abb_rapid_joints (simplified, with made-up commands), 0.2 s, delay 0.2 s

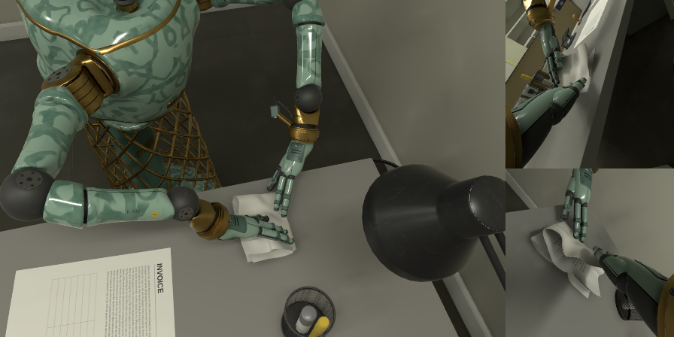R joints 113 59 50 111 -108 -33 19, 435 -197 769, 10 -13 -99, 77 64 -1, 25, tips 46 87 62, 23 121 81, 4 129 85. L joints 103 17 47 87 -48 -14 -44, 438 -1 733, 16 -2 -99, -20 98 -5, 27, tips 46 -88 62, 22 -123 78, 3 -131 83. Torso joints 552. Camera 602 -443 1505, -29 47 -84, 85 53 0
T_ROB_R: MoveAbsJ [112.8,59.3,50.0,111.2,-108.3,-33.0,18.9], v10, fine, tool0;
T_ROB_R: g_MoveTo 24.9;
T_ROB_R: Set_thumb [46.2,87.4,62.2];
T_ROB_R: Set_index [22.8,120.5,81.4];
T_ROB_R: Set_middle [3.7,129.1,85.3];
T_ROB_L: MoveAbsJ [103.3,17.1,47.3,87.0,-47.5,-13.9,-43.9], v10, fine, tool0;
T_ROB_L: g_MoveTo 26.7;
T_ROB_L: Set_thumb [46.3,-87.7,62.1];
T_ROB_L: Set_index [22.2,-123.0,78.3];
T_ROB_L: Set_middle [3.4,-131.0,82.6];
Set_torso [551.7];

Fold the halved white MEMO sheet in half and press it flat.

T_ROB_R: MoveAbsJ [105.5,56.5,50.1,108.0,-117.5,-28.3,26.6], v150, fine, tool0;
T_ROB_R: Set_thumb [46.3,87.3,62.2];
T_ROB_R: Set_index [22.8,120.7,81.0];
T_ROB_R: Set_middle [3.9,128.7,85.6];
T_ROB_L: MoveAbsJ [103.2,16.5,47.0,86.3,-47.5,-14.4,-43.7], v20, fine, tool0;
T_ROB_L: g_MoveTo 21.7;
T_ROB_L: Set_thumb [46.6,-87.4,62.7];
T_ROB_L: Set_index [22.2,-119.1,83.2];
T_ROB_L: Set_middle [3.4,-127.7,87.5];
